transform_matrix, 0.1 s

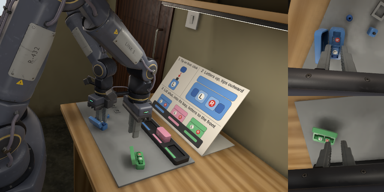R 437 -166 115, 1 0 -100, 0 100 0, 19. L 400 36 42, 0 0 -100, 93 38 0, 19. Base. Camera 131 -673 531, 49 76 -43, 87 -48 13
right matrix: -1.000 -0.003 0.005 0.437 -0.003 1.000 -0.003 -0.166 -0.005 -0.003 -1.000 0.115; gripper: 0.019
left matrix: -0.377 0.926 -0.004 0.400 0.926 0.377 -0.001 0.036 0.001 -0.004 -1.000 0.042; gripper: 0.019
base: 0.000 0.000 0.000

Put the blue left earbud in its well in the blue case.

left matrix: -0.377 0.926 -0.001 0.400 0.926 0.377 -0.001 0.036 0.000 -0.002 -1.000 0.042; gripper: 0.030
